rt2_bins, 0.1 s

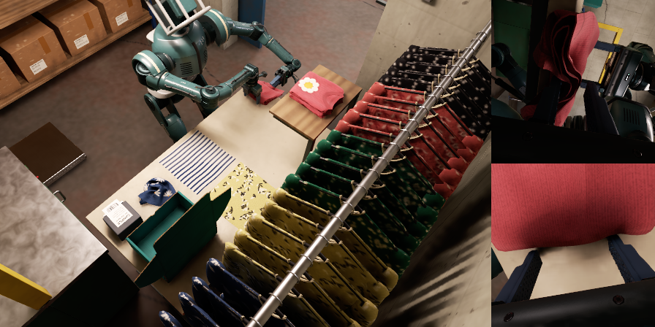R 335 195 25, 1 9 -100, 100 -1 0, 80. L 354 350 16, -1 -100 -6, 0 -6 100, 28. Base. Camera 1178 -892 1501, -33 42 -84, 76 65 3

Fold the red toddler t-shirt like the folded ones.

0 128 128 128 128 128 128 70 128 125 128 128 128 128 190 128 128 128
